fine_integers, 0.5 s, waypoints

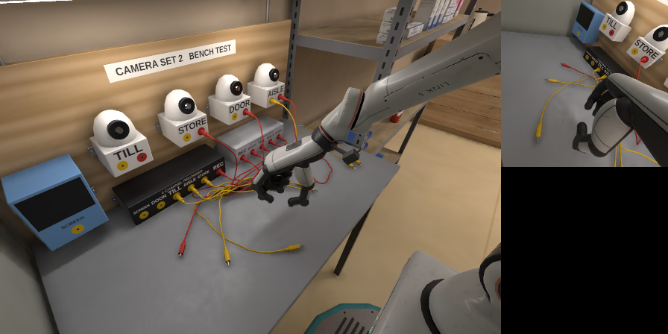R 487 39 874, -9 13 -99, 84 54 0, 19, tips 24 38 155, 24 95 156, 9 62 106, -14 57 94, -30 55 84. Base. Camera 240 401 1344, 55 -55 -63, -71 -71 0
48695,3944,87390,-14372,-26320,-1154,1878,2376,3842,15513,2430,9515,15623,868,6185,10555,-1423,5715,9412,-2995,5517,8450,0,0,0

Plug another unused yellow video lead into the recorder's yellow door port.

50701,-4862,86716,-6060,-27808,-295,1876,2364,3793,15562,2439,9560,15633,862,6197,10578,-1435,5683,9325,-3000,5584,8375,3,1,0
